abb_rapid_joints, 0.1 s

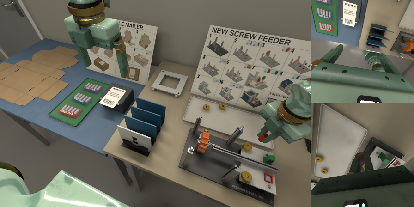R joints 98 40 -109 96 -116 85 -100, 495 -209 930, 1 0 -100, -75 -66 -1, 13. L joints 130 63 -108 119 147 -115 92, 394 293 1134, 0 0 -100, 0 -100 0, 110. Torso joints 351. Base. Camera 133 31 1383, 59 26 -76, 39 -92 0
T_ROB_R: MoveAbsJ [98.1,39.8,-109.3,96.2,-115.6,84.8,-99.7], vmax, fine, tool0;
T_ROB_R: g_MoveTo 12.8;
T_ROB_L: MoveAbsJ [130.1,63.3,-108.4,118.9,146.8,-114.8,91.8], vmax, fine, tool0;
T_ROB_L: g_MoveTo 110.0;
Set_torso [350.7];
Set_base [0.0,0.0,0.0];

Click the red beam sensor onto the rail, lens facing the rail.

T_ROB_R: MoveAbsJ [106.0,46.1,-111.7,109.8,-114.4,88.3,-116.3], vmax, fine, tool0;
T_ROB_R: g_MoveTo 0.0;
